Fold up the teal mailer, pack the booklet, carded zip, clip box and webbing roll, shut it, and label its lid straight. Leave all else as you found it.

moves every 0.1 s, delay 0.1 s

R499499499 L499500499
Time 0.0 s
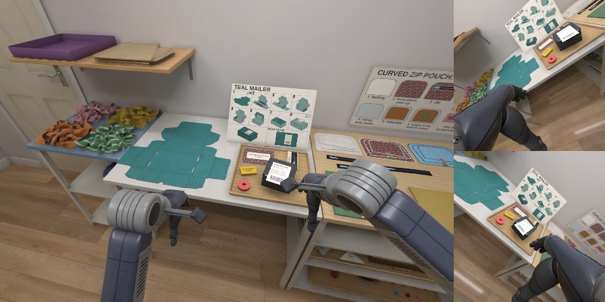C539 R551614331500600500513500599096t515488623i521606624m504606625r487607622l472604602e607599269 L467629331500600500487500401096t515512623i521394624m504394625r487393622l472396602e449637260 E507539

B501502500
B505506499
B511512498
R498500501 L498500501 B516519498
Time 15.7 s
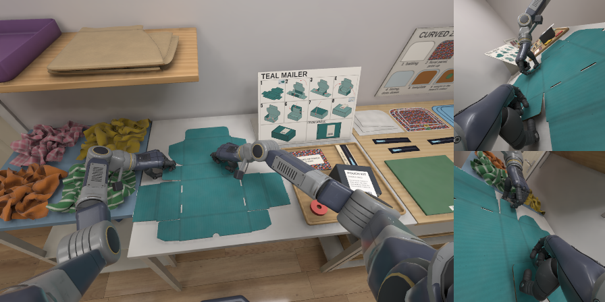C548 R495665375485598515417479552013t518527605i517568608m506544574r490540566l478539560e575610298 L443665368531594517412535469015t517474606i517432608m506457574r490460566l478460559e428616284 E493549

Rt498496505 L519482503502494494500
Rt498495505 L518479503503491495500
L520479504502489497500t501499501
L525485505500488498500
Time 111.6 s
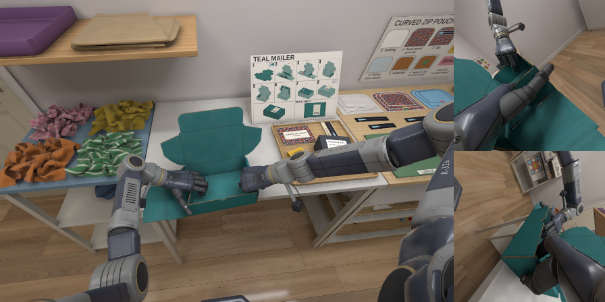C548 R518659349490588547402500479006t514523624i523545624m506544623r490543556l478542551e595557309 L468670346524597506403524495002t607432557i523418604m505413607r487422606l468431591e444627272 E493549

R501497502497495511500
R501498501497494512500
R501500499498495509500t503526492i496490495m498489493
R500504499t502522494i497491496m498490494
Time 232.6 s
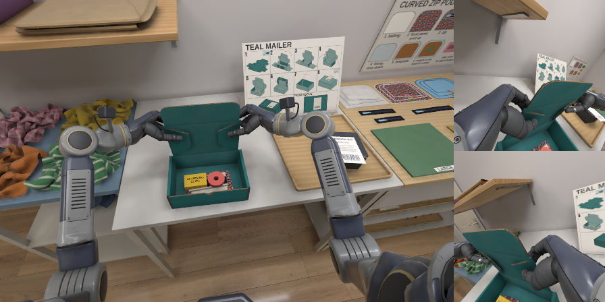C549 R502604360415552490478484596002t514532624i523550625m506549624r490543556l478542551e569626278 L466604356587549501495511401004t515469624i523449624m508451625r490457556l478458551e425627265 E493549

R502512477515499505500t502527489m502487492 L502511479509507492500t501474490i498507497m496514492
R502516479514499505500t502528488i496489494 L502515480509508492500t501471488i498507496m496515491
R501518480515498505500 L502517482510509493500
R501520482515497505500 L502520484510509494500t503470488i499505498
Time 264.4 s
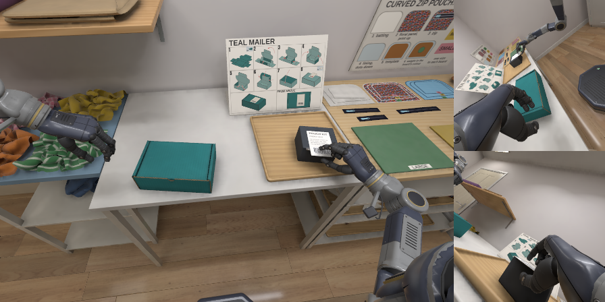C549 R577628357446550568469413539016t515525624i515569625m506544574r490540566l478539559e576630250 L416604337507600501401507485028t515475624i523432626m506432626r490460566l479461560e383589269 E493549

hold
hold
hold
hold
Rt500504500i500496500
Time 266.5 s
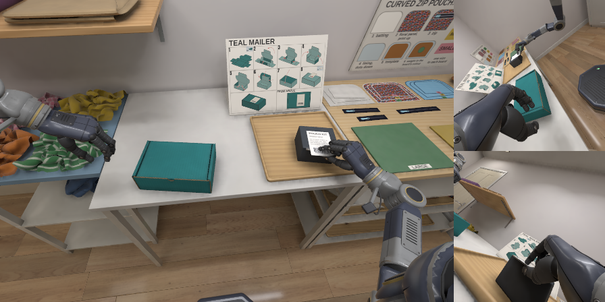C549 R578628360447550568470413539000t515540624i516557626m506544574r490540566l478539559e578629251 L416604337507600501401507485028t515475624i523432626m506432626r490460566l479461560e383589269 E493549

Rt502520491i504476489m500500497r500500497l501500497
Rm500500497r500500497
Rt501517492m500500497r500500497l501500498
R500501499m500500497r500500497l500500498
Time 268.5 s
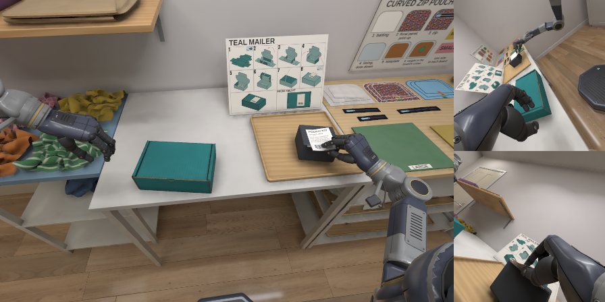C549 R578621361447551568469414540000t516536625i518547623m506545562r490543556l478541551e579629251 L416604337507600501401507485028t515475624i523432626m506432626r490460566l479461560e383589268 E493549

R502473502
R501477503t501526489i501487494e513493504
R500478505t503523490i501484493
R500474504t505520491i501483492
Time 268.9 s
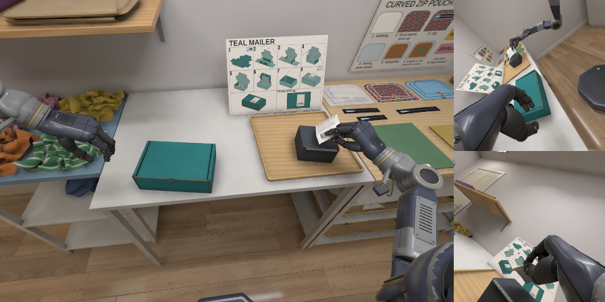C549 R578610364447550568469413539000t511544622i519550625m506545562r490543556l478541551e584626254 L416604337507600501401507485028t515475624i523432626m506432626r490460566l479461560e383589269 E493549

R500470503t509515494i501482491
R500471502t509512495i502486492
R500481500
hold
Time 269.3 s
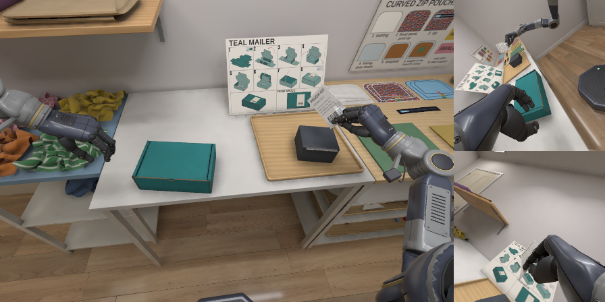C549 R578598365447550568469413540000t507550620i519541621m506545562r490543556l478541551e589623256 L416604337507600501401507485028t515475624i523432626m506432626r490460566l479461560e383589269 E493549

Ri502492496
hold
R498500498500500501500
R484500494495503505500e493506490
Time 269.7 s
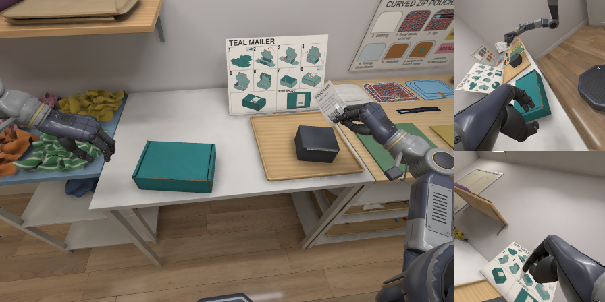C549 R578598365446550568470413540000t507550620i519540620m506545562r490543556l478541551e589623256 L416604337507600501401507485028t515475624i523432626m506432626r490460566l479461560e383589269 E493549

R470499489490506509500
R464497487488507511500
R463497487488506512500
R464498488488506512500
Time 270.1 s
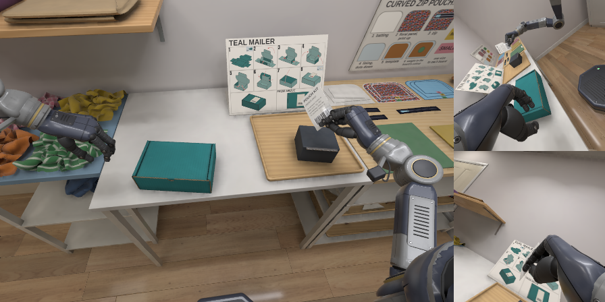C549 R565597361445552565486417554000t507550620i519539620m506545562r490543556l478541551e582627250 L416604337507600501401507485028t515475624i523432626m506432626r490460566l479461560e383589269 E493549

R464499488488507511500
R464499488488507511500
R465498489488506512500e469508493
R465499490487506512500e470506495
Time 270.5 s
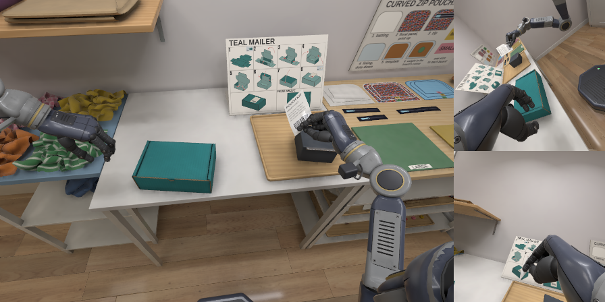C549 R549597356442553561506428569000t507550620i519539620m506545562r490543556l478541551e568633246 L416604337507600501401507485028t515475624i523432626m506432626r490460566l479461560e383589269 E493549

R465501491487507512500e468505496
R465501491487507511500
R465501491488507511500 L502499501
R466501492488507512500 L507501509
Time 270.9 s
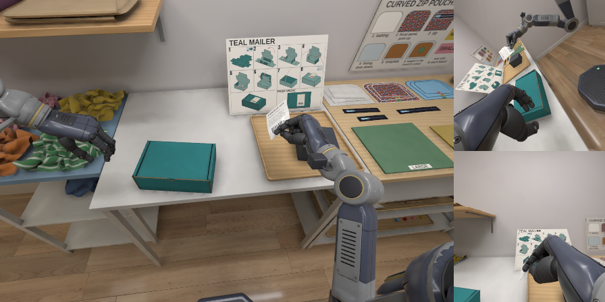C549 R532597353438554557526445579000t507550619i519539620m506545562r490543556l478541551e554635244 L416604337507600501401507485028t515475624i523432626m506432626r490460566l479461560e383589269 E493549

R466501492487507512500 L512503517500501500500
R467503493487507511500 L515503521
R467504495488507511500 L515503522500501500500
R467503497488507512500 L515503522
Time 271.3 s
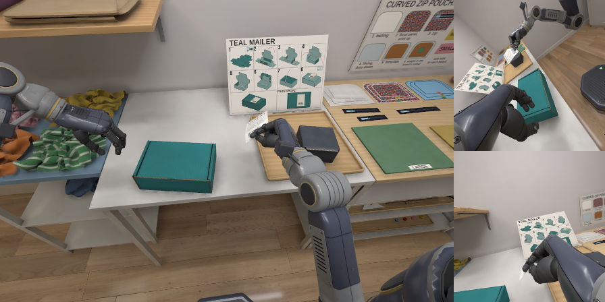C549 R516598350434553554543467584000t507550619i519539620m506545562r490543556l478541551e553635244 L421606345507600501401507486028t515475624i523432626m506432626r490460566l479461560e386587275 E493549

R467503498488507512500 L514502521501501500500
R466502498488507512500 L514503521
R465502497487507512500 L514503521501501500500
R465503497487507512500 L514503521500501500500
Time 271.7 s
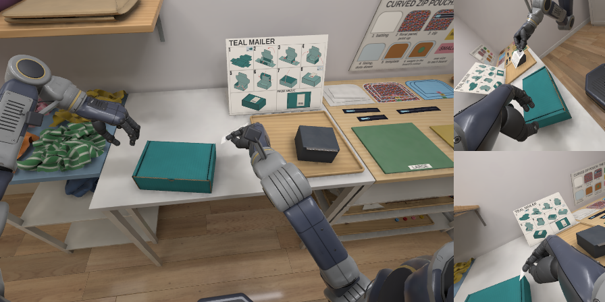C549 R500599349431550552556491583000t507550619i519539620m506545562r490543556l478541551e565632262 L427607355507600501401507488028t515475624i523432626m506432626r490460566l479461560e391585283 E493549

R465504497488507512500e488487542 L514503521500501500500e514487520
R465504498488506512500e483487537 L515503521
R466504499488506512500e478487532 L514502519501501501500
R466505500488507512500e475488527 L508501511
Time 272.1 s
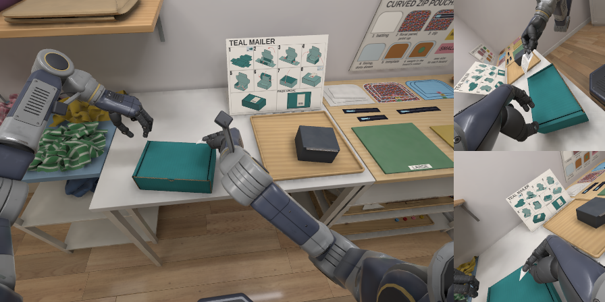C549 R485601349427546550563518576000t507550619i519539620m506545562r490543556l478541551e560627280 L434609365507600500401507489028t515475624i523432626m506432626r490460566l479461560e398580291 E493549

R466506500488507512500e473488522 L503499503
R465505500488506512500e473488518
R467505500488506511500
R476509502491504508500
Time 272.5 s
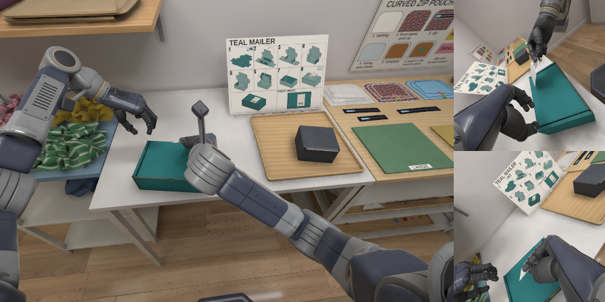C549 R469604350424542550565543563000t507550619i519539620m506545562r490543556l478541551e548621291 L435609367507600501401507490028t515475624i523432626m506432626r490460566l479461560e401578294 E493549

R486513504494502505500
R495517505497501503500
R500517505
R502511503
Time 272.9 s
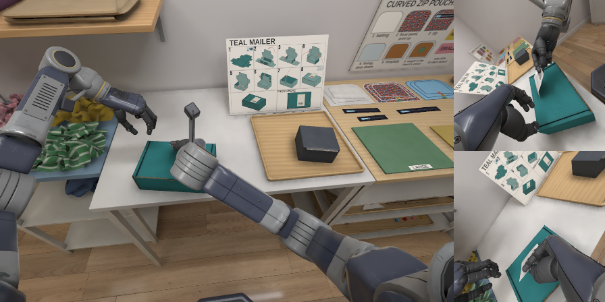C549 R463610352423541549564552557000t507550619i519537619m506545562r490543556l478541551e543621291 L435609367507600501401507490028t515475624i523432626m506432626r490460566l479461560e401578294 E493549

hold
R501500499
hold
L502500498
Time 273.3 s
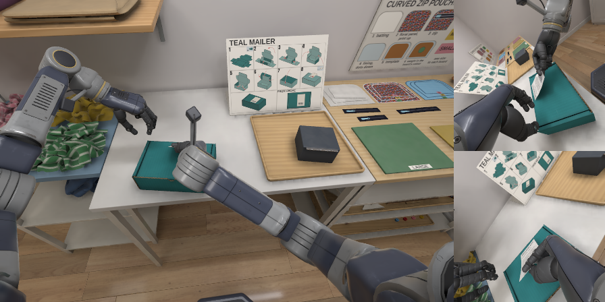C549 R463612353423540549564552557000t507551619i519538619m506545562r490543556l478541551e544622290 L435609367507600501401507490028t515475624i523432626m506432626r490460566l479461560e400578294 E493549

R501502496 L506503499
R501504492500501500500 L509507500
R501506491501501500500 L512508499
R501507492 L512508499
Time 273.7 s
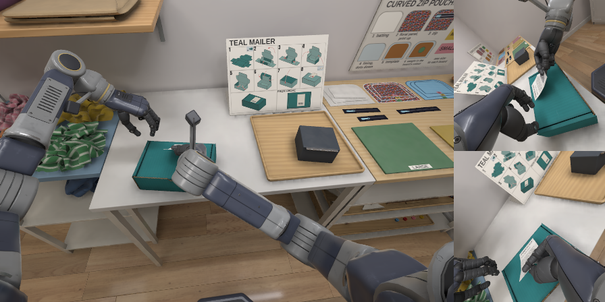C549 R463614351423540550564552557000t507551619i519538619m506545562r490543556l478541551e544623289 L437612367507600501401507489028t515475624i523432626m506432626r490460566l479461560e401580294 E493549

R501507493502500500500 L512508499
R502507494 L512508500
R502508494502500500500 L511508500
R501508494e506503494 L510507499
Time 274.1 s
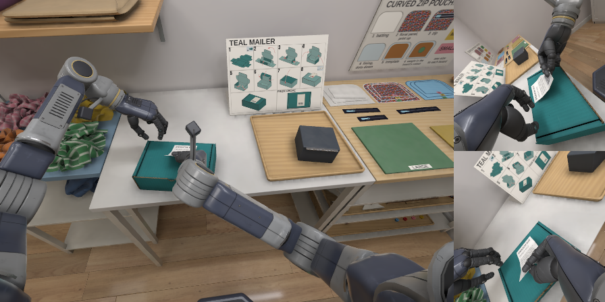C549 R463617348424539551564550558000t507551619i519538619m506545562r490543556l478541551e545625285 L442616368507600501401507490028t515475624i523432626m506432626r490460566l479461560e403582294 E493549

R501505496e504501498 L507504499
L503501499
hold
L501499499500501500500
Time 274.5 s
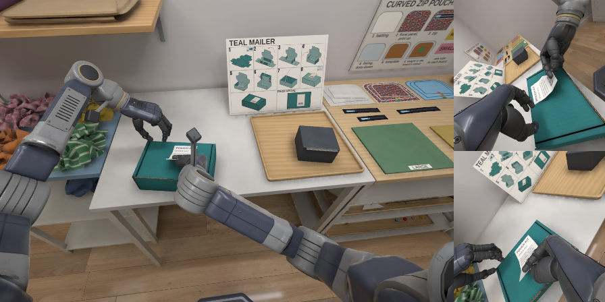C549 R463619347424539551564550558000t507551619i519538619m506545562r490543556l478541551e547626283 L444617368507600501401507490028t515475624i523432626m506432626r490460566l479461560e404584294 E493549

hold
hold
R500499499500501500500 L513501497
R499499500500502500500 L524503496
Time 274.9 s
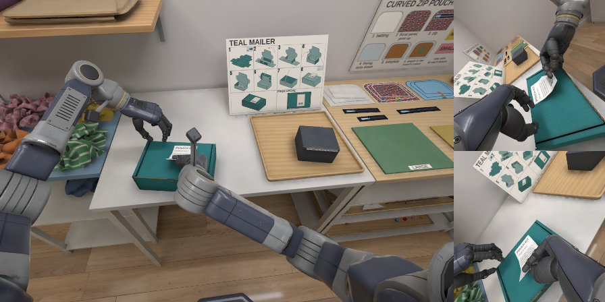C549 R463619347424539552565550558000t507551619i519538619m506545562r490543556l478541551e547626283 L445617367507600501401507490028t515475624i523432626m506432626r490460566l479461560e404584295 E493549

R499500500500502500500 L528504495
R499500499501502501500 L528504495
R500499499 L527505496e506504502
R501499499500501500500 L524506497
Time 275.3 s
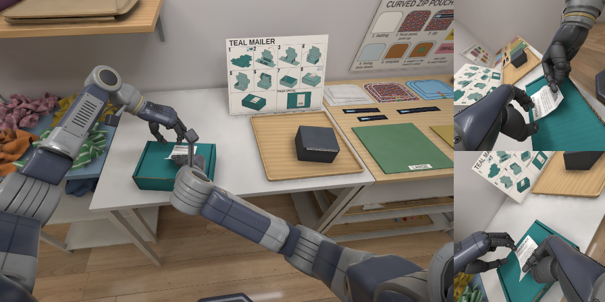C549 R462619347425538554566550556000t507551619i519538619m506545562r490543556l478541551e545626284 L457620366507600501401507490028t515475624i523432626m506432626r490460566l479461560e407587295 E493549

L520508497
L517511497
L510511498
L503509499
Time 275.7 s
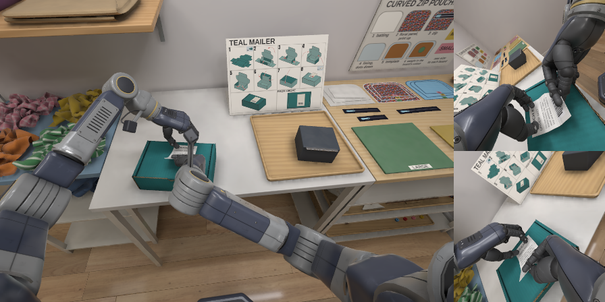C549 R462619347426539554567550556000t507551619i519538619m506545562r490543556l478541551e545625284 L465624365507600501401507491028t515475624i523432626m506432626r490460566l479461560e409589296 E493549

L500508499
L500508498
L501508499
L501508499
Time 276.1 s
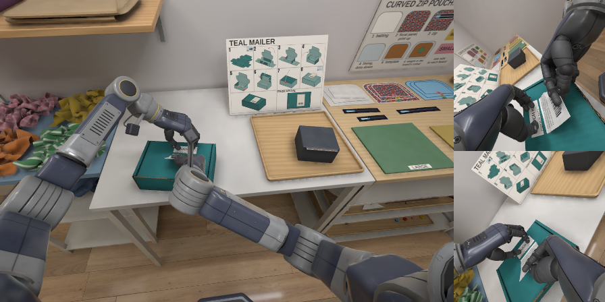C549 R462619348426538555567550556000t507551619i519538619m506545562r490543556l478541551e545626285 L465625365506600501401506490028t515474624i523432626m506432626r490460566l479461560e410591296 E493549

hold
hold
Rt510507497i501497498m500499501r500500501l500500501
Rt508496502i499509503m500500502r500500503l500500503 Lt500501501
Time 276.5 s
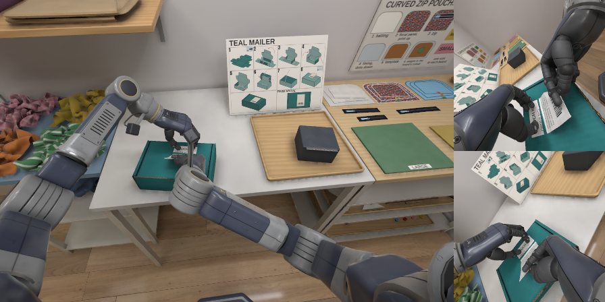C549 R462619348425538554566550556000t507551619i519538619m506545562r490543556l478541551e545626285 L465625365506600501401506490028t515474624i523432626m506432626r490460566l479461560e410590296 E493549

Rt505482504i497519505m500499506r500498508l501498507
Rt508477505i497524505m500499507r500498505l500499505
Rt509475505i496527505m500500506r500499503
Rt508477504i496525503m500500503r500500502l500500502
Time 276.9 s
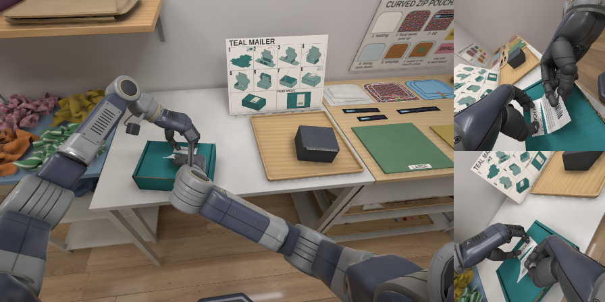C549 R463620348426539555567550556000t509540621i517554623m506544569r490541562l478540557e545625284 L466625365506600501401506490028t517474624i523432626m506432626r490460566l479461560e410590296 E493549

Rt509480503i497518502m500500502
Rt508481503i498512501m500500502r500500502 Lt496501501
Rt505491502i500505500m500499503r500499502l501499501
Rt501505499i502489498m500499501r500499500l501499500 L500508499t494501500
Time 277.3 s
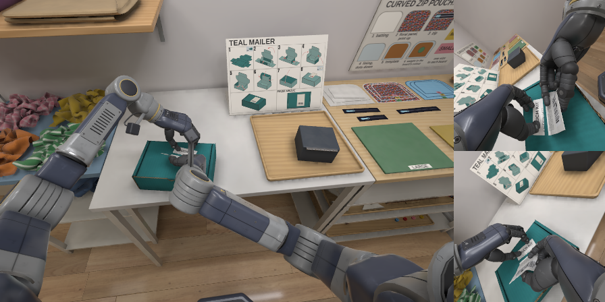C549 R463620348426539555567549555016t516529624i514576626m506544572r490541564l478540559e545625284 L466625365506600501401506490028t518475625i523432626m506432626r490460566l479461560e410590296 E493549

Rt501516496i503478496m500500497r500500497l501500498
Rt501520494i503475494m500500497 Lt493501500
Rm500500497r500500497l501500497 Lt493502500
Ri500493498m500500497r500500497l501500498
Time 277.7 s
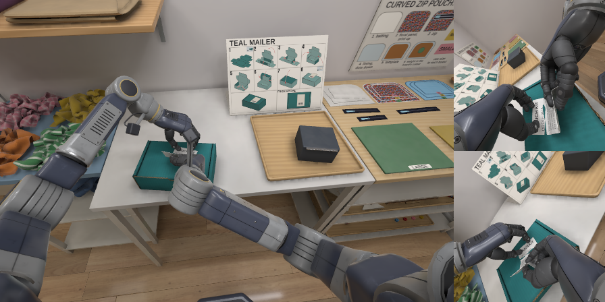C549 R462619348425539554566549556000t515539622i517557622m507544570r490541562l479539557e545625285 L466625365506600501401506490027t517473624i523432626m506432626r490460566l479461560e410590296 E493549

Rt502506498i500499500m500500497l500500498
R503499499503499497500t501501501i499504502m500500497r500500497l500500498 Lt492504500
R502500499508498492500t501498501i499505501m500500497l500500498
R501501499511497489500t501498501i499504501m500501498r500501498l500501498
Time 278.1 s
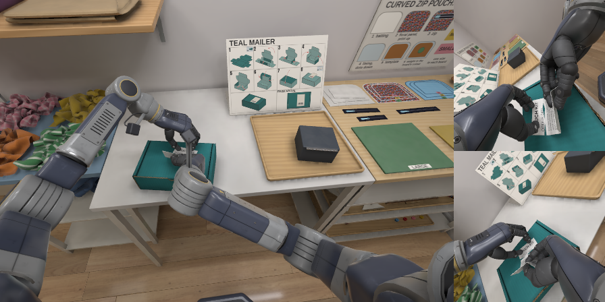C549 R462619348426539555567545559000t515541622i517559623m507544567r490540559l479539554e545625285 L466625365506600501401506490027t516474624i523432626m506432626r490460566l479461560e410590296 E493549

R500501499512496488500t500498501m500501500r499502500l500501500
R500500499512496488500t499487502i499505502m500499508r500500507l500499506 Lt493503501
R500500499513496489500t499486502r500499507
R500501498513496489500t499486501e506500500
